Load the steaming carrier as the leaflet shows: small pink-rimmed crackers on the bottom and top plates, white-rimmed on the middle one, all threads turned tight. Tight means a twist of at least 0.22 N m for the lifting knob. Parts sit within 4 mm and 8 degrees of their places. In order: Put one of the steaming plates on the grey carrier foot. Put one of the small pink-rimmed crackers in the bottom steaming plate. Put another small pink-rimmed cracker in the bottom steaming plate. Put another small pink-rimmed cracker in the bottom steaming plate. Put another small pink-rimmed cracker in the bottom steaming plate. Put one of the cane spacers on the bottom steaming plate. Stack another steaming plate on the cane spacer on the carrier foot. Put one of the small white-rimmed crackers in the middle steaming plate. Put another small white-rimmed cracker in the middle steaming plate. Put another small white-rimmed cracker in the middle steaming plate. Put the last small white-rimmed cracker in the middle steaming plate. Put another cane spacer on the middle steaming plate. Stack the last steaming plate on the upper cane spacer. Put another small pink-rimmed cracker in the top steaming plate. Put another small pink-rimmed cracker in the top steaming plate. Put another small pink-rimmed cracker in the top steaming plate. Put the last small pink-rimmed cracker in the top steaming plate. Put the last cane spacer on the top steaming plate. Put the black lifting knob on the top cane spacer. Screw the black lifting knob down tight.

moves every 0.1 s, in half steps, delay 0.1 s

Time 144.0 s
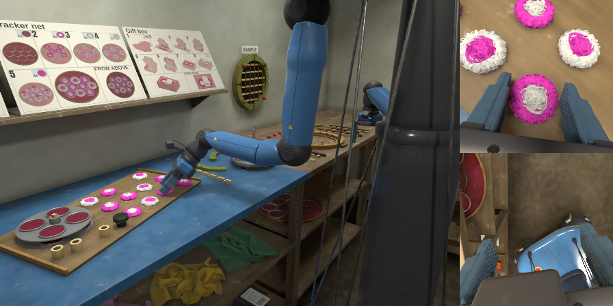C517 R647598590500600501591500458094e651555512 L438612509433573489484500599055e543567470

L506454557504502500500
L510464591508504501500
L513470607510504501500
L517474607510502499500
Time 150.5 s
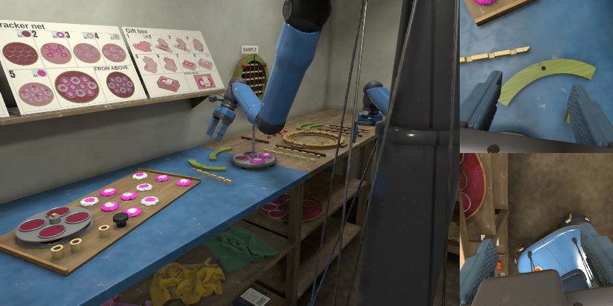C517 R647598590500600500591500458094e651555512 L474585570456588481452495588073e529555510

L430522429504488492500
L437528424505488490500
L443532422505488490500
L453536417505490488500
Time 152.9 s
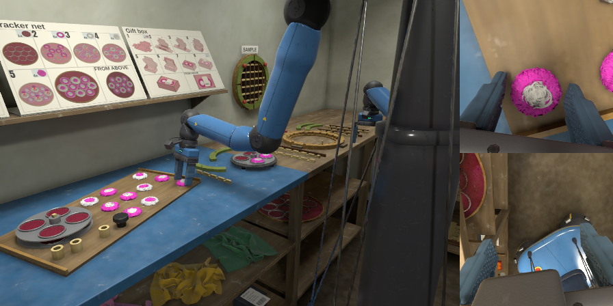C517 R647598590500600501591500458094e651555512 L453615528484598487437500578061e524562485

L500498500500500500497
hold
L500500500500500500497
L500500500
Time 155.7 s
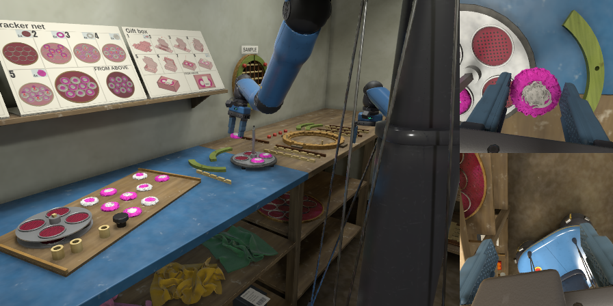C517 R647598591500600500591500458094e651555512 L508591607484599495431493572055e533538532

L574540507490488497500
L551544491488490497500
L529538484490494499500
L513522487494496500500
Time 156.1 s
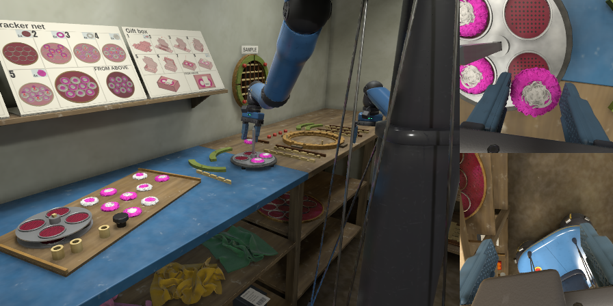C517 R647598591500600500591500458094e651555512 L520599606485598485426499567055e538535536

hold
hold
L494516496
L492532494
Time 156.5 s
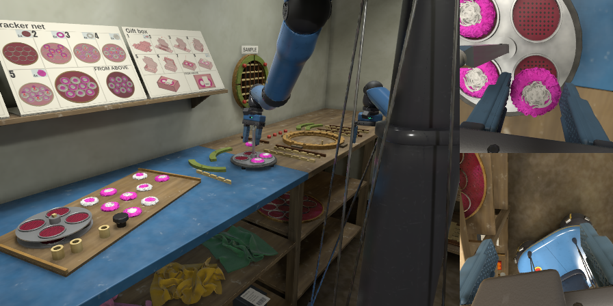C517 R647598590500600501591500458094e651555512 L520602606486598485425500566055e538535536

L492538494
L494534496
L498526496
L500518498500500500509
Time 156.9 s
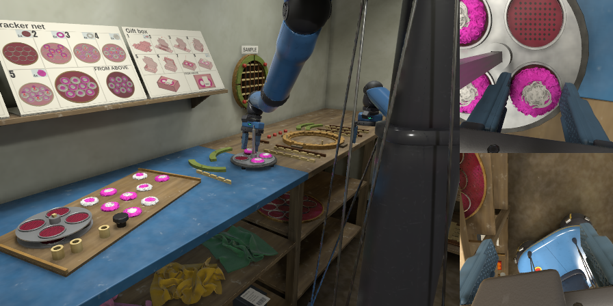C517 R647598591500600500591500458094e651555512 L519609604486598484425500566055e537535536

hold
L500502502
hold
L500498500
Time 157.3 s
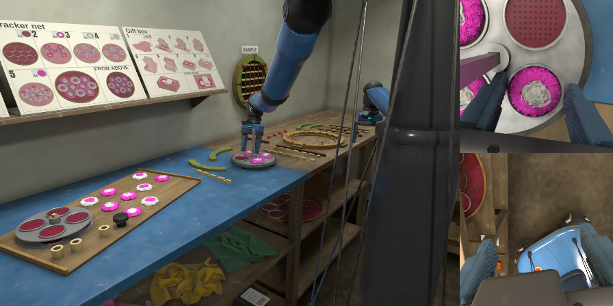C517 R647598591500600500591500458094e651555512 L519611605486598484425500566064e537534537

hold
hold
L502474504502502498500
L501448514506502498500
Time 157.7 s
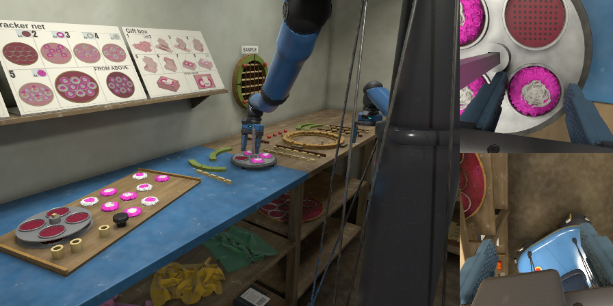C517 R647598591500600500591500458094e651555512 L519608605486598485426500567064e537535536

L490434531516502493500
L475432543525506488500
L452434535529508486500
L433442516529506486500
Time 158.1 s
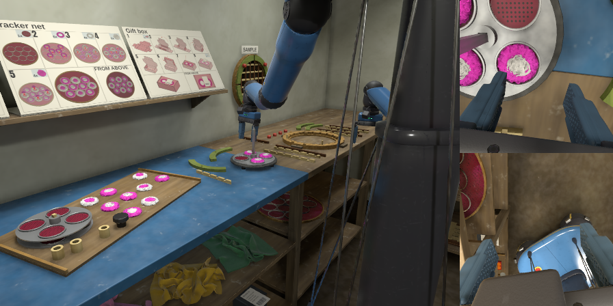C517 R647598591500600500591500458094e651555512 L513594613494600502428494569064e533537533

L419460487525506486500
L412478464521506485500
L411496448515502489500
L416508441509500491509
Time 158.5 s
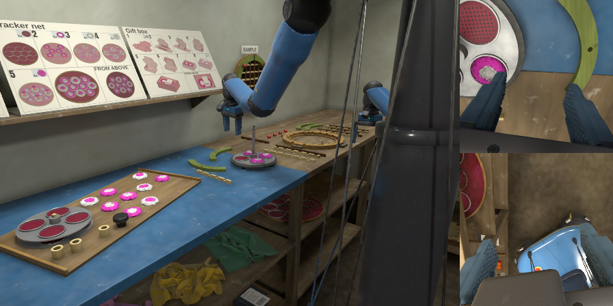C517 R647598590500600500591500458094e651555512 L495588607504598518430490570064e523544523

L422518433505500490500
L426522427503500490500
L431524423501498490500
L433526422501496490500
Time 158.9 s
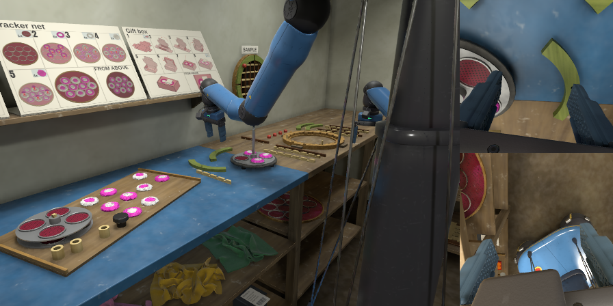C517 R647598591500600500591500458094e651555512 L480592593511597520429493570073e517547516

L435528420501496492500
L439530418501494492500
L441528418501492492500
L441528416501492492500
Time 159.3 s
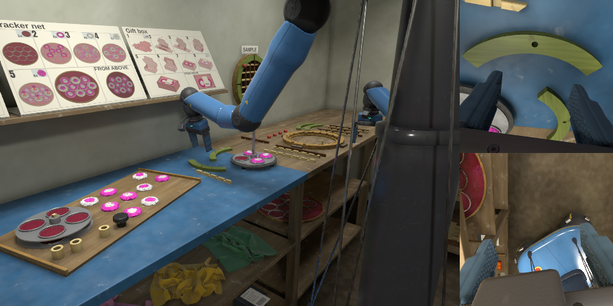C517 R647598590500600500591500458094e651555512 L464599573517596522425498566073e510551504

L439526416501492492500
L437524418501490492500
L433518420500488494500
L429512423502488496500
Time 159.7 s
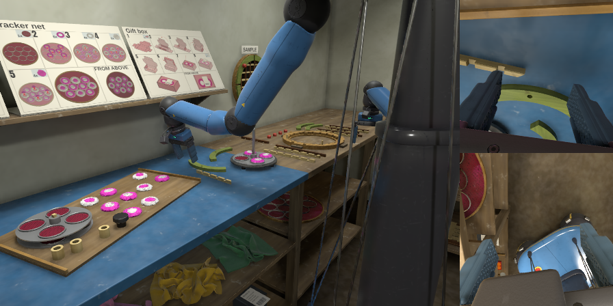C517 R647598590500600501591500458094e651555512 L450604555521595524421502561073e504551496

L424506429504488498500
L424500435502486500500
L433492450502488502500
L448490465502492504500
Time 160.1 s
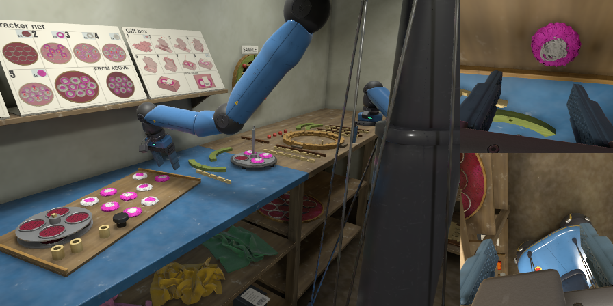C517 R647598590500600501591500458094e651555512 L434605542519594529415501553073e495547491

L471492482
L490496495500498502500
hold
hold
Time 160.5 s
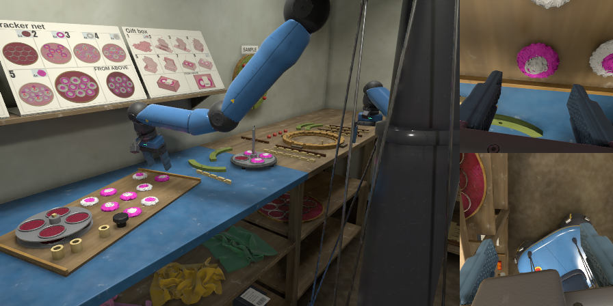C517 R647598590500600501591500458094e651555512 L430604539517594529414500551073e493546490

L505526508
L509548515500500500497
L509550513
L505540508
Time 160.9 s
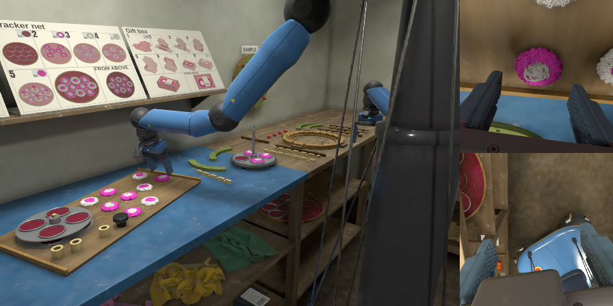C517 R647598590500600501591500458094e651555512 L431610541518594529414500551072e494546491

L504522504500500500497
hold
hold
L500500500500500500497
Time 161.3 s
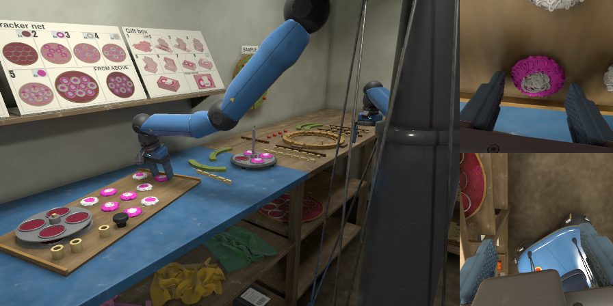C517 R647598590500600501591500458094e651555512 L432614542518594529414500551067e493545492

hold
L500500500500500500497
hold
L502500498500500500497
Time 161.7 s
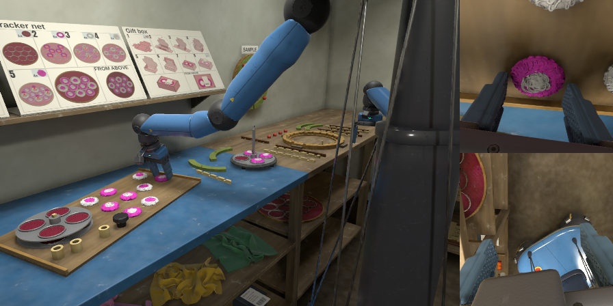C517 R647598591500600500591500458094e651555512 L432615542518594529414500551061e493545492

hold
L500498500500500500497
hold
L500500500500500500497
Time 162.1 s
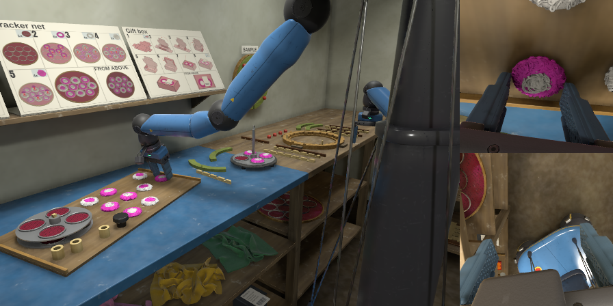C517 R647598590500600501591500458094e651555512 L432614542518594529414500551056e493546492

L500500500
L502494500
L506474504
L515454511500498500500
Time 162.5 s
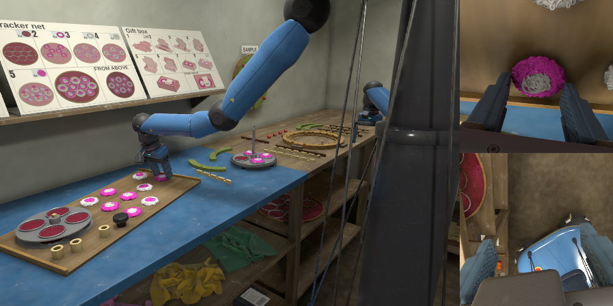C517 R647598591500600500591500458094e651555512 L433612543518594529414500551055e494546492

L544458533498496498500
L573474555
L586486566498498496500
L588492566496498496500
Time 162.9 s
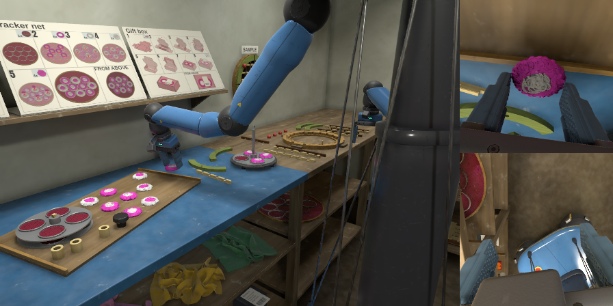C517 R647598590500600500591500458094e651555512 L446606553518594528413502549055e503551494

L588496564
L588496562498500498500
L590494560498502500500
L593494558
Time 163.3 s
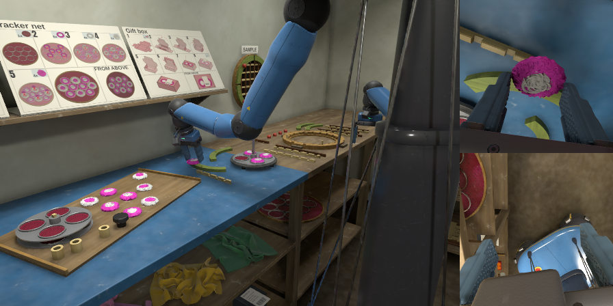C517 R647598590500600500591500458094e651555512 L466604567519595526413504549055e513555497

L593494554500502500500
L593492552500504500500
L595492550500504500500
L595492548502504502500
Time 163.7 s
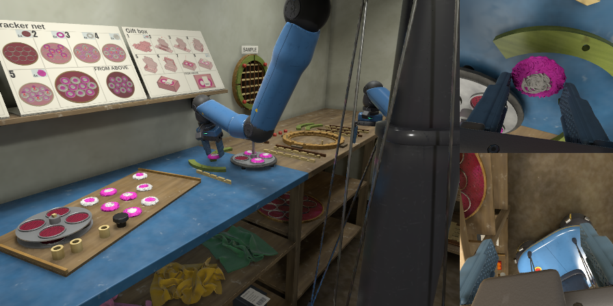C517 R647598591500600500591500458094e651555512 L484603577519595525414503551055e521557499

L593490544504504502500
L590488540506502500500
L572488531
L551490519504500498500
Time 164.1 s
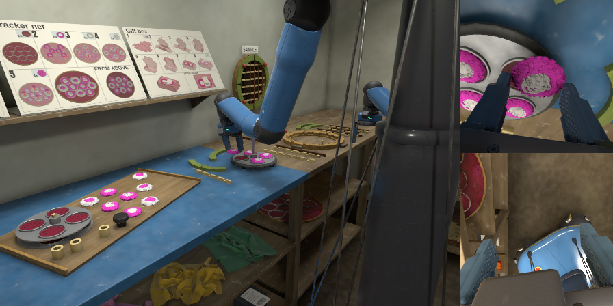C517 R647598591500600500591500458094e651555512 L506601587518595527415501552055e530559500

L525494512
L508498504
hold
hold
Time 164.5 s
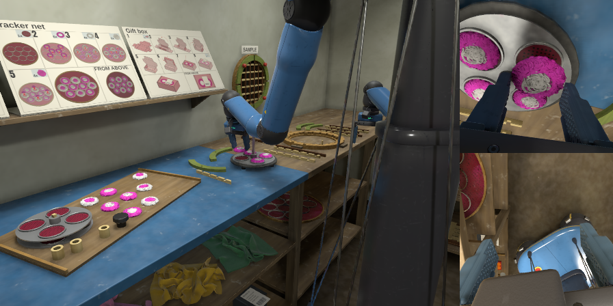C517 R647598591500600500591500458094e651555512 L509600588518594529415501552055e531559500

L504514506
L507530512502502500500
L507536512
L505534508
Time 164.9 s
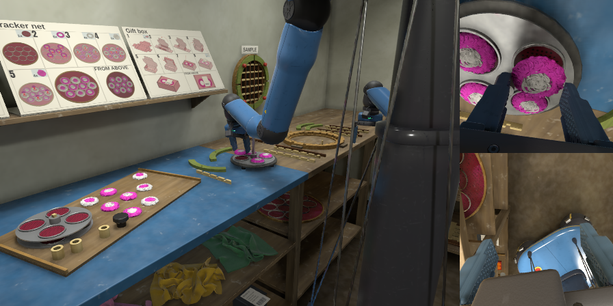C517 R647598590500600501591500458094e651555512 L510605590518594529415500553055e531559500

L504526504
L502518502500498502509
L500508500
L500502498500500500500
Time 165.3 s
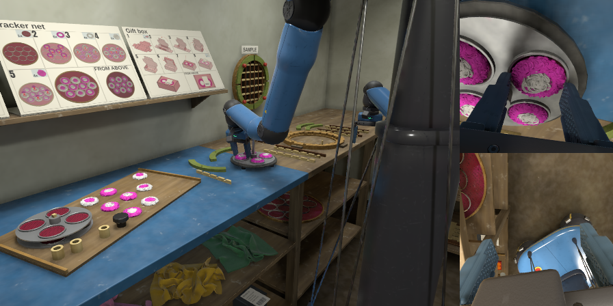C517 R647598591500600501591500458094e651555512 L510610591518594529415500553055e532559501

hold
L500500500
hold
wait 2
L491476491
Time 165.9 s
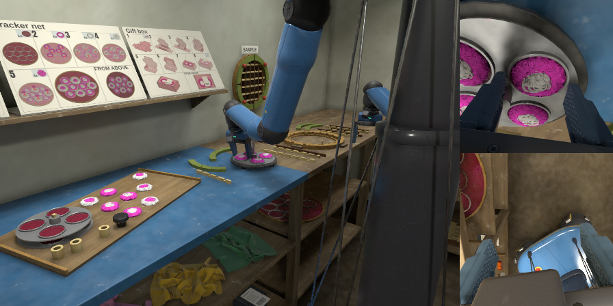C517 R647598591500600500591500458094e651555512 L510610591518594529415500553064e532559501

L475456482500498504500
L444466466497496510500
L415488453493494516500
L401502444491492517500
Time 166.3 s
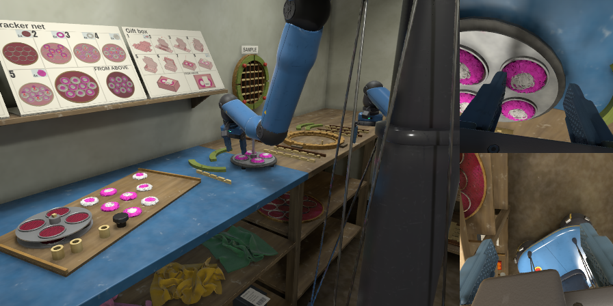C517 R647598591500600500591500458094e651555512 L502604585512595528414496551064e531560499

L400506440491492519500
L404506436491494519500
L406506434491494519500
L408506430489492519500
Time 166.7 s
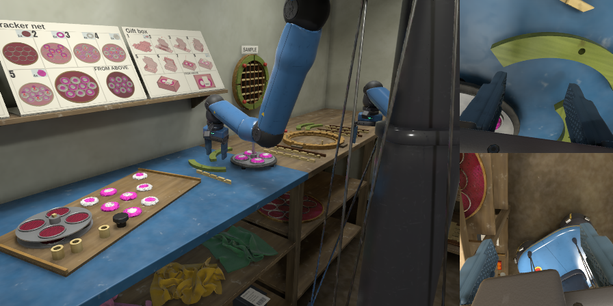C517 R647598591500600500591500458094e651555512 L480605572498597522413487547064e527560495

L410504426487492519500
L415502422485494519500
L417502419485494519497
L421500415485494517500
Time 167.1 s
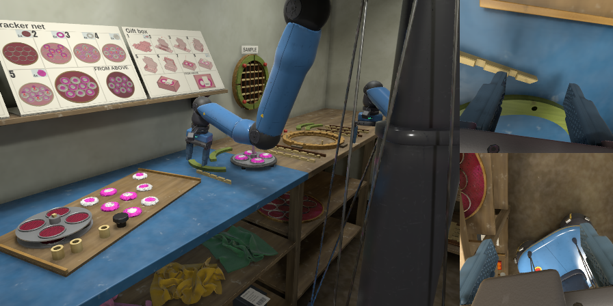C517 R647598591500600500591500458094e651555512 L458606554481598511413478544064e524561491

L423498411483494517500
L428498409481494515500
L434498406481496515500
L436496404479496515497
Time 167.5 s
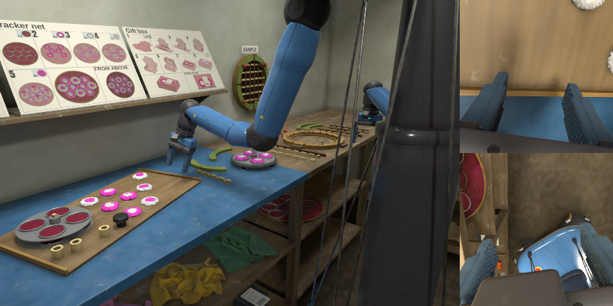C517 R647598590500600500591500458094e651555512 L442605534470595498414474544061e522561487

L440494400479494513500
L444492398479494511497
L448492397477496511500
L455490395475496508497
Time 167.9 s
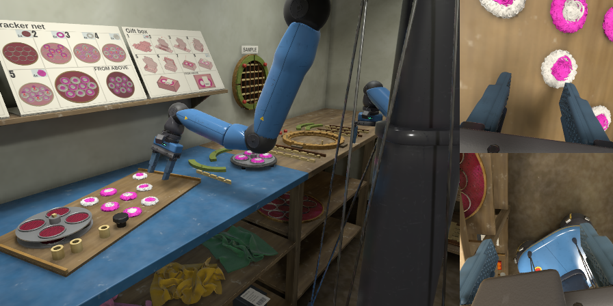C517 R647598590500600501591500458094e651555512 L430604512463591482414474545055e520561483

L459490393475496508500
L461488391476496506500
L467490390476496504500
L471490390474498502500
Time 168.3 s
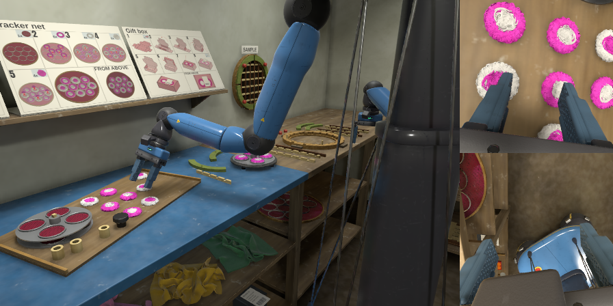C517 R647598591500600500591500458094e651555512 L422602491460585467414478546052e519562480

L477492388474498500500
L481492387474498498497
L485496387474500498497
L489502389476502496500
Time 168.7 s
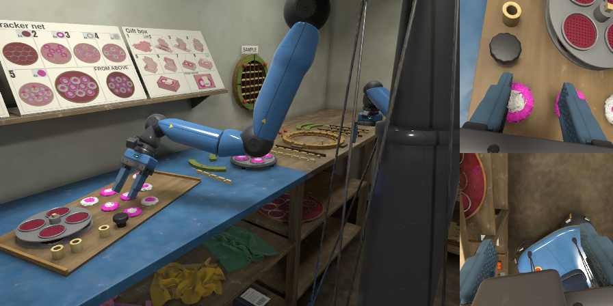C517 R647598590500600500591500458094e651555512 L416601463461576449413488549049e517562475

L495508395478502493500
L497510416482502493500
L500510442488502493500
L500506470494502496500
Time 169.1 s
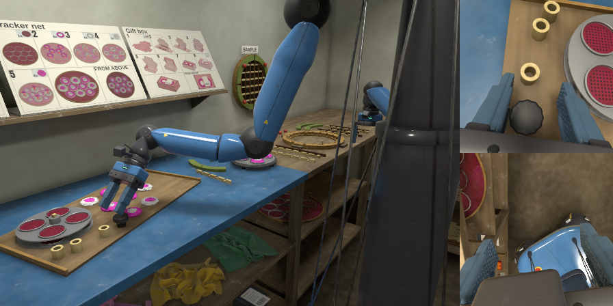C517 R647598590500600501591500458094e651555512 L416603444464571440414499551049e516562471

hold
hold
hold
hold
hold
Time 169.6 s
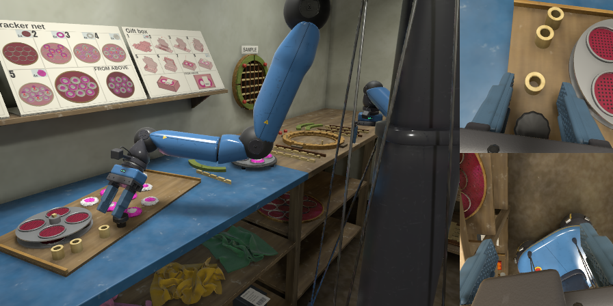C517 R647598590500600501591500458094e651555512 L415603443464571440414500551049e516561471

L500502500
hold
hold
hold
L491518483
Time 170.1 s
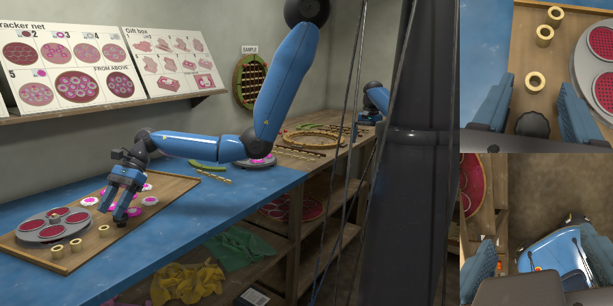C517 R647598591500600500591500458094e651555512 L415603443464571440414500551049e516561471

L484538471498500502487
L484542473
L489536481
L495520490
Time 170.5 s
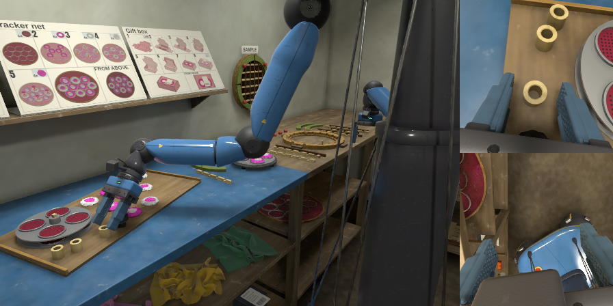C517 R647598590500600501591500458094e651555512 L412612438464570439414500551043e513560469

L500506498
hold
L502500500500500500486
L500500500
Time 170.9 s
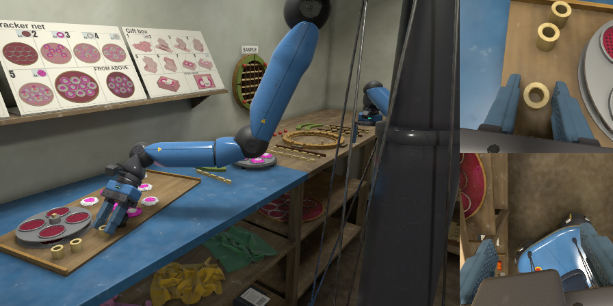C517 R647598591500600500591500458094e651555512 L412612438464570439414500551030e513560469

hold
hold
L500494500
L498472502
L496446508500502500500
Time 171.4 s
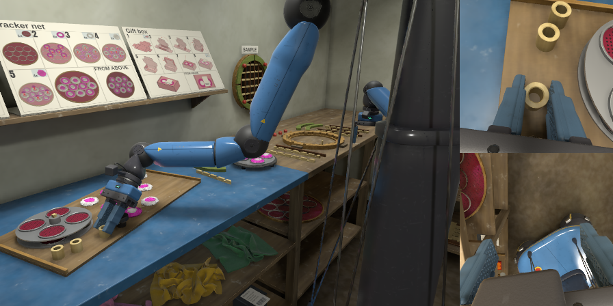C517 R647598590500600501591500458094e651555512 L412611438464570439414500551026e513560469

L490426529496504504500
L485418551494506506500
L482420567494508508500
L483426577494508508500
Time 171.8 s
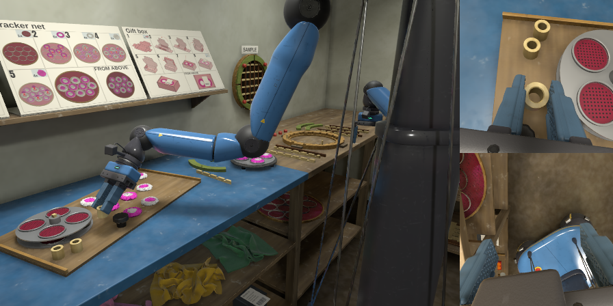C517 R647598590500600501591500458094e651555512 L410597444460568438416499554026e513560471

L491434584494510506500
L496442588496512506500
L500448592498512506500
L506452597498510506500
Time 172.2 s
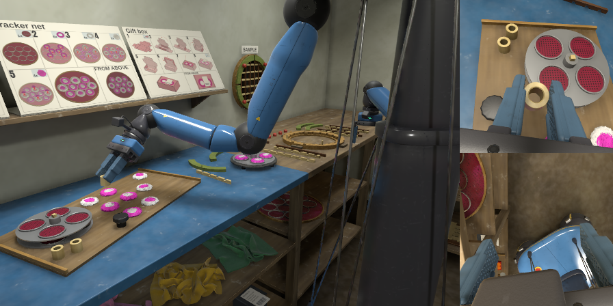C517 R647598591500600501591500458094e651555512 L408581465451563440421497561026e512559479

L512458599500512504500
L516462599500514504500
L520468599500514504500
L526472600502514502500
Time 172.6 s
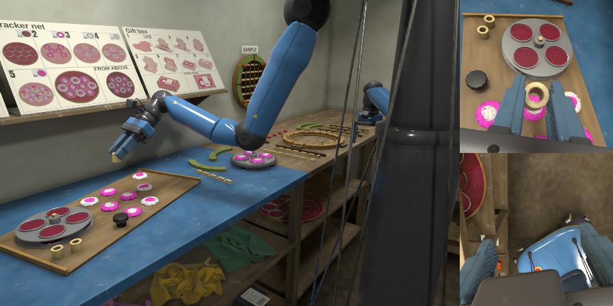C517 R647598591500600500591500458094e651555512 L411572487443560444428495569026e513559485

L532474598502514502500
L536478598502516500500
L540482599502516500500
L544484597502516500500
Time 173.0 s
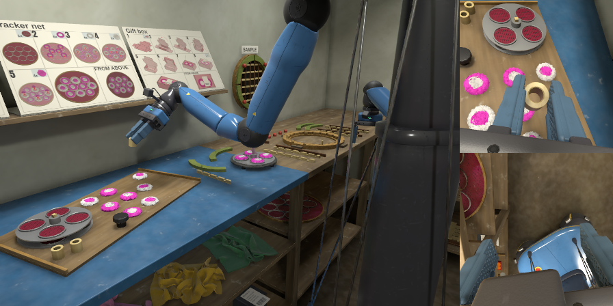C517 R647598590500600501591500458094e651555512 L419567509436560452436493576026e516558492

L548486593500516500500
L552490593500518498500
L556492592502518498500
L561494588502518498500
